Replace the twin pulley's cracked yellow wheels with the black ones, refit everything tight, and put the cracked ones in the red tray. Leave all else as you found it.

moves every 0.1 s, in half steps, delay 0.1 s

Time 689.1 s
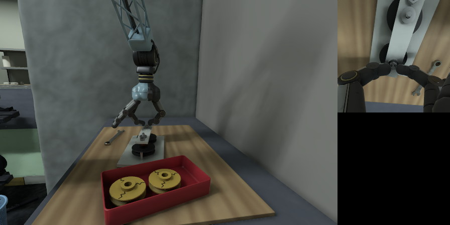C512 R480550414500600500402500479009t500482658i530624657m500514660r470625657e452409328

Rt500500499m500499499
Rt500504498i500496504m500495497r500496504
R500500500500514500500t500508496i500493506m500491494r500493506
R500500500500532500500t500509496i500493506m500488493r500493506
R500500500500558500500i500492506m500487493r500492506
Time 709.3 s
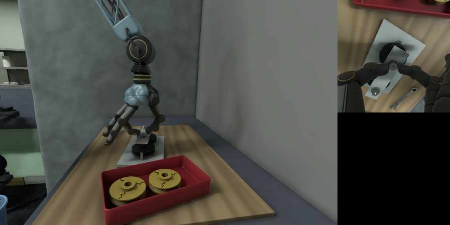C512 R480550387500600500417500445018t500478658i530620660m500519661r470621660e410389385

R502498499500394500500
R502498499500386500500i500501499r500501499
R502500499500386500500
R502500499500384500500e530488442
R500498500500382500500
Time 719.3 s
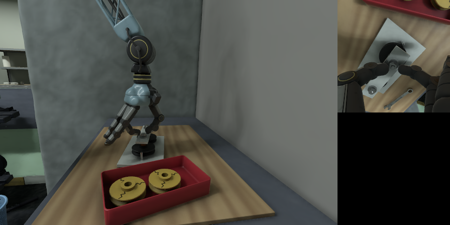C512 R480550387500600500427500432018t500478658i530620661m500519660r470616665e410388384

R502498499500386500500i500503497r500505496
R502498499502384499500i500503497r500506495
R502500499502384499500i500503497r500505496
R500500500500382500500i500503497r500505496
R501498502500382500500i500503497r500505496e530492442
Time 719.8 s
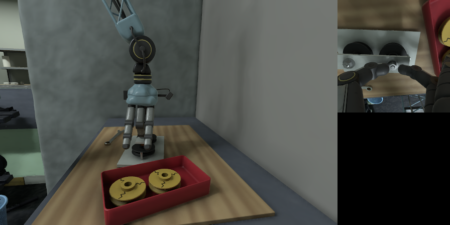C512 R481550387500600500520500402018t500478658i530618663m500519660r470621660e417385371

R501498502500382500500i500503497
R502500499501382502500i500504496
R501502502501380502500
R499500503500380500500i500506495r500501499
R500500500502382499500
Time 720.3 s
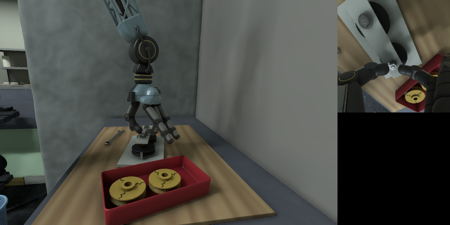C512 R481550388500600500591500458018t500478658i530615665m500519660r470624658e423384360

R498500501500382500500
R500500500500402500500i500505496
R500500500500432500500i500507494
R498500501501462502500t500504500m500496500
R498500501501480502500t500505500m500495500
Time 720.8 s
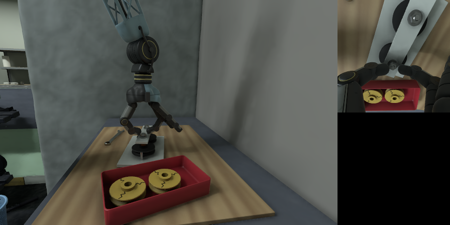C512 R481550388500600500592500540016t500479658i530623658m500519660r470625657e429385349

R500500500500492500500t500505500
Rt500504500m500495500
Rt500499499m500495500
Rt500500499m500499500
Rt500503497i500499501m500495497r500497502
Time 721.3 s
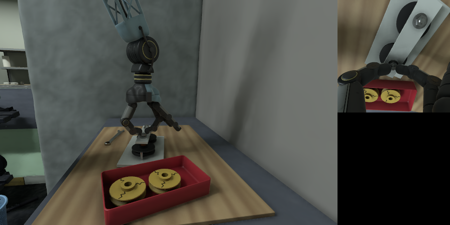C512 R481550388500600500590500544009t500482658i530625657m500514660r470625657e429385348

R499500498500502500500t500507496i500495505m500491494r500493506
R500500500500510500500t500509495i500491508m500488492r500493506
R500500500500526500500i500491507r500492506
R502500499500562500500i500492506m500486492r500492506
R501500497500598500500i500492506r500492506
R501500497500616500500i500492505r500492505
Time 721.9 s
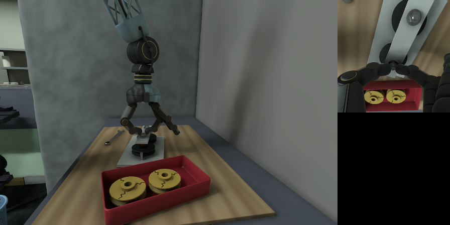C512 R481550388500600500599500516008t500482658i530614666m500514660r470613666e426385353

R499500498500620500500i500492505r500492505e476498544
R499500498500620500500r500492505
R499500498500620500500i500494504r500492505
R499500498500618500500
R499500498498618501500
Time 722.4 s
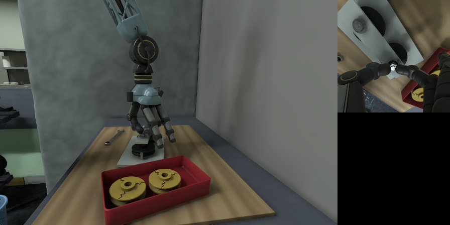C512 R481550387500600501563501422008t500482658i530604673m500514660r470601674e420385365

R499500498498618501500i500499500
R497500499498618501500
R497500499499616498500
R497500499500614500500i500498501
R497498499500614500500
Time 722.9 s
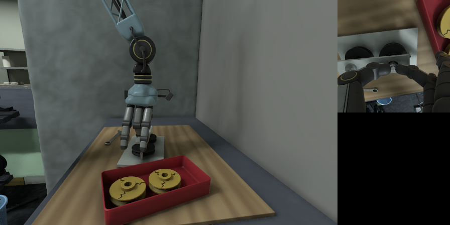C512 R481550387500600500466501406008t500482658i530601674m500514660r470599675e413387379

R498498501498610501500i500496502
R498498501498586501500
R498498501500558500500t500507496i500499500m500489493
R500498500500532500500t500503499i500501500m500495498
R500498500500516500500t500499500i500502499m500501500
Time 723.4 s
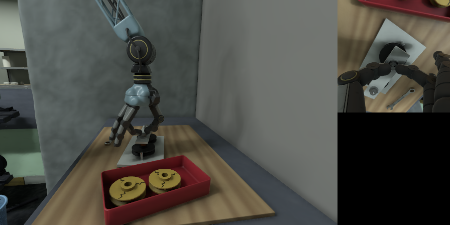C512 R480550387500600501411500455008t500482658i530598675m500514661r470599675e408390388

hold
Rt500498500m500501500
R499500498t500498500i500502499m500502500r500502499
Rt500495500i500513492m500505500r500513492
Rt500497500i500516490r500519488
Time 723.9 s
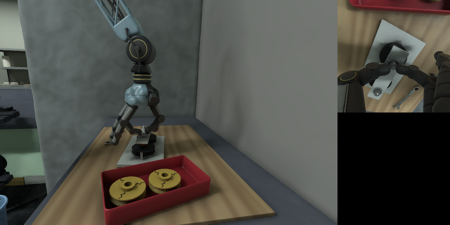C512 R480550387500600500409500458012t500480658i530600674m500515661r470600674e408390388

Ri500519487r500518487
R500500500500498500500i500514490r500512491
R500500500500478500500i500509493r500508493
R502500499500452500500i500504496
R502500499500422500500r500502498
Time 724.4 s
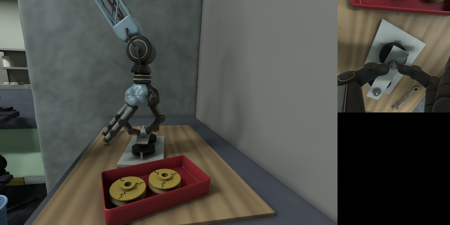C512 R480550387500600500414500450018t500478658i530623659m500519661r470622659e409389386

R501500497500400500500i500502498r500505496
R502500499500388500500e529482445
R502498499500386500500r500503497
R503500501500386500500
R501500502500384500500
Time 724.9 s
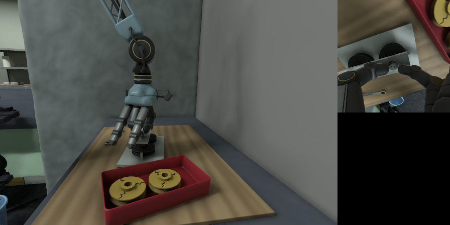C512 R481550387500600500475500403018t500478658i530625657m500519661r470625657e414386377

R501500502502382499500
R502498499502380499500m500500499
R500500500500382500500
R500500500500382500500
R499500503501382502500
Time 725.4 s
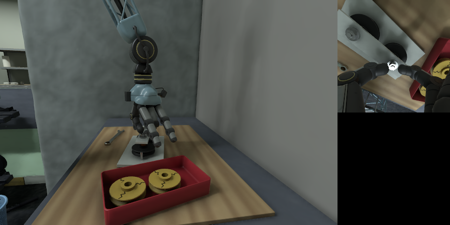C512 R481550388500600499578499437018t500478658i530625657m500519660r470625657e422384362

R500500500501382502500e531502437
R500500500500384500500
R500500500500388500500t500501499
R498500501500418500500t500505499m500496500
R498500501501456502500t500505500
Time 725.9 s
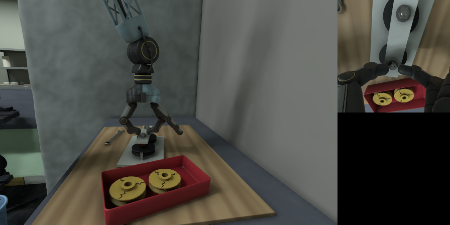C512 R481550388500600499595500532018t500478658i530625657m500519660r470625657e428385349

Rt500505500m500495500
Rt500504500m500495500
Rt500499500m500495500
R502500499502500499500t500499499m500499499
Rt500503498i500496503m500495497r500496503
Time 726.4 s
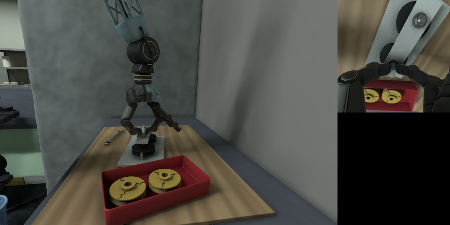C512 R481550388500600500591500542009t500482658i530625657m500514661r470625657e429386348

R500500500500500500500t500507496i500493506m500491494r500493506
Rt500508496i500493506m500488493r500493506
Ri500492506r500492506
R500500500500508500500t500509496i500492506m500487493r500492506
R500500500500530500500i500492506r500492506
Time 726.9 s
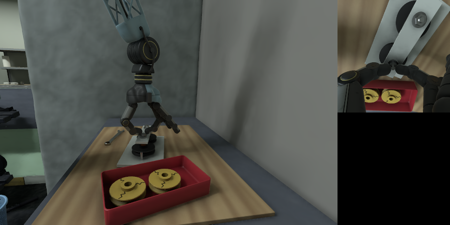C512 R481550388500600500591500542008t500482658i530616664m500514660r470616664e429386348

R500500500500558500500i500492505r500492505
R500500500500588500500t500509495i500492505r500492505
R500500500500610500500i500492505r500492505
R500500500500620500500i500492505m500486492r500492505
R500500500499620498500i500493504r500492504
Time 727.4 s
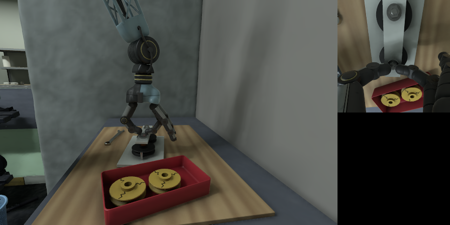C512 R481550388500600501597501477008t500482658i530604672m500514660r470604672e424385357

R500500500498620501500
R500500500498620501500
R499500498500620500500i500498501r500497501e475504551
R499500498499620498500
R499500498498620501500
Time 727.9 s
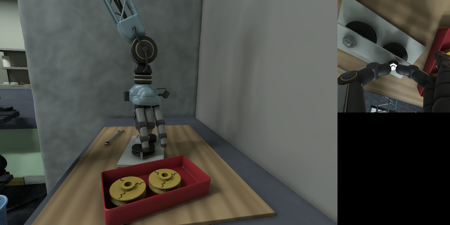C512 R481550387500600501529501404008t500482658i530598675m500514660r470596676e417385370

R499500498498618501500
R499500498498616501500
R497500499500614500500
R497500499500612500500e474516549
R497500499500602500500t500506497m500490495
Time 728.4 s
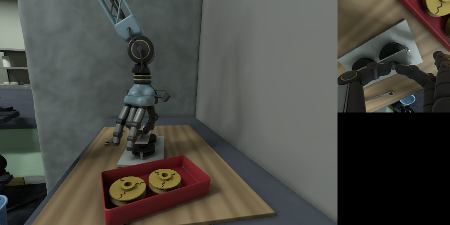C512 R480550387500600501433501426008t500482658i530597676m500514660r470595676e410388384

R499500498498568501500t500502499m500497499
R499500498498532501500t500499500m500501500
hold
Rt500499500m500502500
Rt500498500m500502500
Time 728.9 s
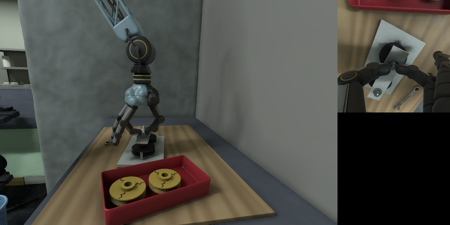C512 R480550387500600500409500459009t500481658i530597676m500514660r470595676e408390389

Rt500496500m500504500
Ri500508496m500505500r500509496
Ri500516491r500517491
Ri500516490m500502500r500517490
R500500500500484500500i500512492r500516489
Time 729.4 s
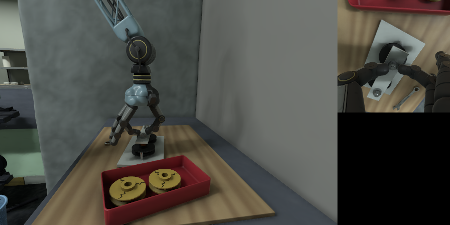C512 R480550387500600500409500459018t500478658i530609670m500520661r470606671e408390389

R500500500500460500500t500500499r500514489
R502500499500430500500i500506495r500511492
R502500499500404500500i500505496r500507495
R502500499500390500500i500505496
R502498499502388499500
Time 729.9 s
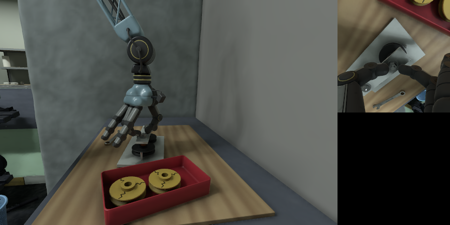C512 R480551387500600499443500418018t500478658i530616665m500520661r470625657e412387381

R502498499502386499500i500505496r500500499
R500500500500384500500i500505495
R501500502500382500500i500505496r500503497
R501500502500382500500i500505496e532494441
R502498499500382500500r500505496
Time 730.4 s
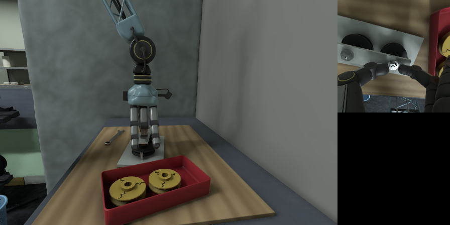C512 R481551388500600500540500408018t500478657i530621660m500520661r470621660e419385367

R502500499501382502500i500503497r500505496
R501500502501380502500r500503497
R501500502500380500500r500500499
R500500500500384500500r500501499
R498500501500388500500r500503497
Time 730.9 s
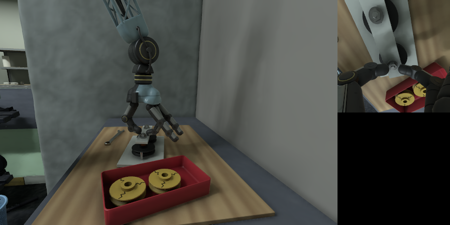C512 R481550388500600500599500489018t500478657i530625657m500520661r470622660e426385354

R498500501501408502500t500503500m500496499r500503497
R500500500501444502500t500505500m500494499
R500500500500478500500
Rt500504500m500495500
Rt500499500m500496500
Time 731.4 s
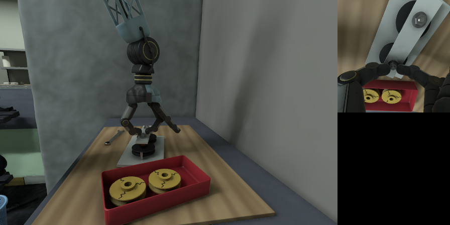C512 R481551388500600500590500543010t500482658i530625657m500514660r470620661e429385349

Rm500500501
Rt500505497i500497503m500491495r500503498
Rt500512493i500493506m500481487r500499501
R499500498500510500500t500519489i500493506m500472480r500495504
R499500498500526500500i500492506r500492506
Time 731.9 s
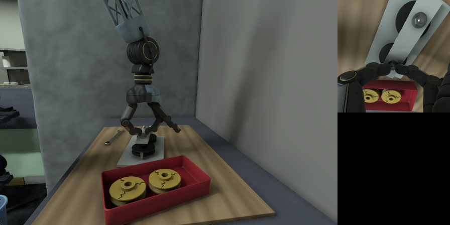C512 R481551388500600500591500542008t500482658i530621660m500513660r470621660e429385349

R499500498500562500500i500492506r500492506
R501500497500594500500i500492506m500471479r500492506
R501500497500614500500i500492505r500492505
R501500497500620500500i500492505r500493505
R499500498500620500500i500492505e475500547
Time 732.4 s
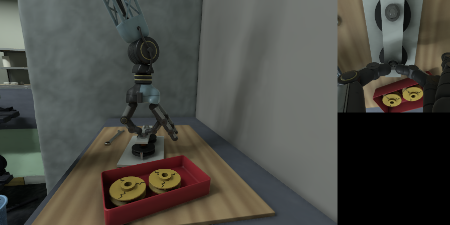C512 R481550388500600500597500474008t500482658i530609669m500514661r470608670e424385359

R499500498500620500500i500492505r500496502
R499500498500618500500i500493504r500501499
R499500498498614501500
R499500498497588499500r500498501
R499500498497556499500
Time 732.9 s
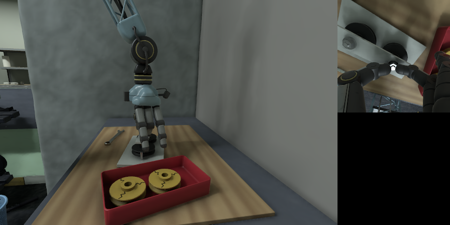C512 R481550387499600501528501404008t500482658i530599675m500514661r470607671e418385370

R499500498499538498500i500498501
R499500498500538500500r500497502
R499500498500540500500
R500500500500540500500
R500500500500540500500i500499500r500500499
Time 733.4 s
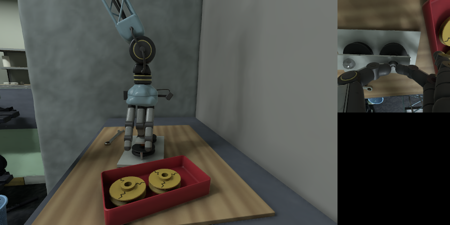C512 R481550387500600500491500400008t500482658i530598676m500514661r470602674e415386375

R500500500500542500500
R500500500500542500500i500499500r500500499
R500500500498542501500i500498501r500496502
R500500500498542501500r500494503
R500500500500542500500
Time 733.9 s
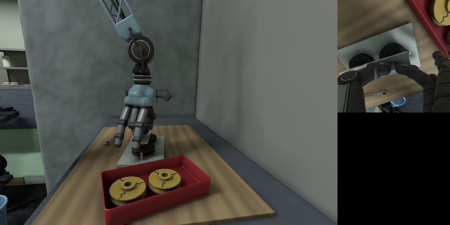C512 R481550387500600500457500410008t500482658i530595676m500514661r470599674e413387380

R499500498500542500500
R499500498500540500500
R500500500500526500500
R500500500500512500500
hold
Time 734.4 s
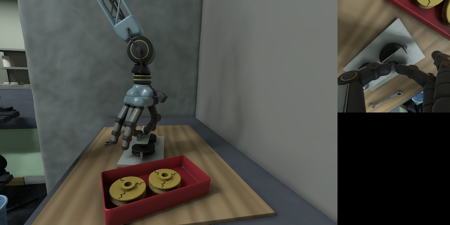C512 R480550387500600500433501426008t500482658i530595677m500514661r470595676e411388383

hold
R500500500500518500500
R499500498500534500500
R498500501500544500500
R498500501500542500500
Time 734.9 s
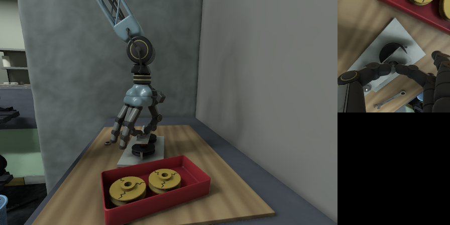C512 R480550387500600500425501434008t500482658i530595677m500514661r470595676e410389385

R500500500500528500500
hold
hold
R499500498500500500500t500514491m500476485
R499500498500496500500t500505497m500491495
